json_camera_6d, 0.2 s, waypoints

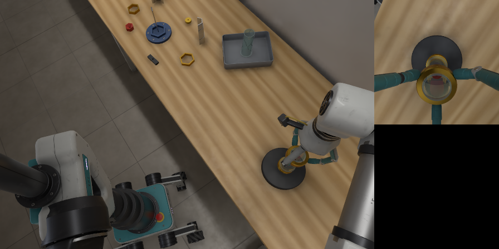R 305 86 703, 11 38 92, 83 -54 13, 53, tips 0 -33 198, 29 16 199, -28 16 199. Base. Camera 881, -11 -38 -92
{"arm": {"position": [0.305, 0.086, 0.703], "rotation": [-0.546, -0.748, 0.376, 0.831, -0.541, 0.130], "gripper": 0.053, "thumb": [0.000, -0.033, 0.198], "index": [0.029, 0.016, 0.199], "middle": [-0.028, 0.016, 0.199]}, "base": [0.000, 0.000, 0.000]}

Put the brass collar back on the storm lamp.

{"arm": {"position": [0.309, 0.102, 0.744], "rotation": [-0.546, -0.748, 0.377, 0.831, -0.541, 0.130], "gripper": 0.038, "thumb": [0.000, -0.016, 0.194], "index": [0.005, 0.001, 0.191], "middle": [-0.006, 0.003, 0.192]}, "base": [0.001, 0.001, 0.000]}
